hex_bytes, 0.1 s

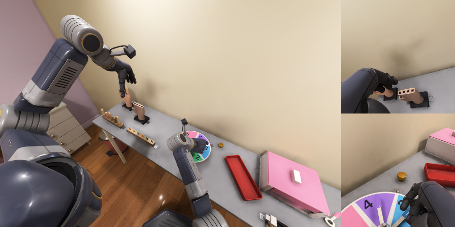R 155 597 378, 6 86 50, 99 0 -12, 23, tips 17 20 106, 17 74 108, 7 43 74, -10 40 66, -22 40 59. L -186 260 448, 0 100 0, -14 0 -99, 96, tips 15 12 123, 21 -106 124, 4 -106 125, -13 -107 122, -28 -104 102. Base. Camera 655, 0 68 73, 100 0 0

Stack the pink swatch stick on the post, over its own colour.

7B58F07598497FE787C17800800800800800800800800800800800800800800800800800800800800800000800800800800800800800800800800800800800800800800800800
